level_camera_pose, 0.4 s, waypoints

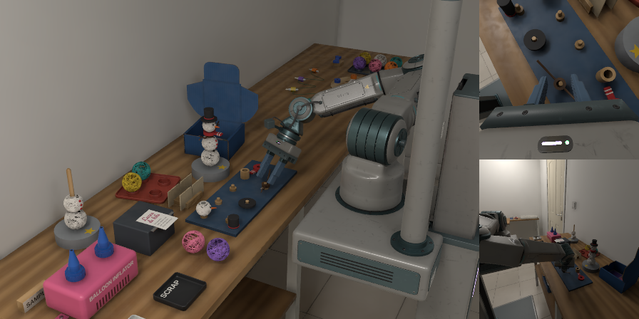R 71 903 1618, -48 81 -34, -58 0 82, 42. Base. Camera 952, 0 46 89, 100 1 0
R518726654452581466442500582042 B500500500

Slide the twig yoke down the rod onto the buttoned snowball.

R518729654452581466442500582042
